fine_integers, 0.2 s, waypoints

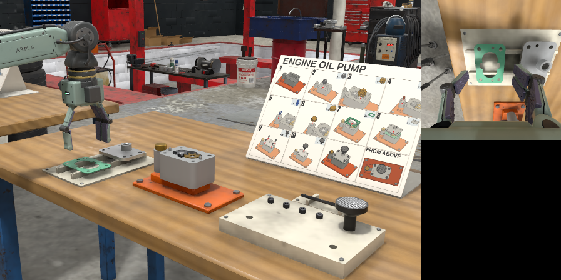R 544 457 82, 1 0 -100, 91 42 0, 88. Base. Camera 334 -716 420, 40 87 -28, 91 -41 1
54427,45655,8225,16833,26439,9,8751,0,0,0

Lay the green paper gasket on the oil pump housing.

54291,45725,7638,16869,26463,31,8751,-20,-22,0
